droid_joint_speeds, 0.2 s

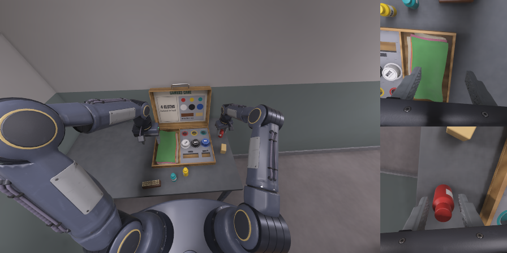R joints 8 64 1 60 -26 56 -8, 620 -263 49, 0 0 -100, -26 97 0, 46. L joints -20 23 -12 105 -18 56 20, 436 180 233, 1 1 -100, 0 100 1, 69. Torso joints 570. Base. Head -3 49. Camera 52 -4 781, 66 -3 -75, -5 -100 0

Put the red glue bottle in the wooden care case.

[0.00, 0.03, -0.01, 0.00, 0.00, -0.03, 0.01, 0.58, 0.00, 0.00, 0.00, 0.00, 0.00, 0.00, 0.00, 0.38, 0.000, 0.000, 0.000, 0.00, 0.00, 0.00]
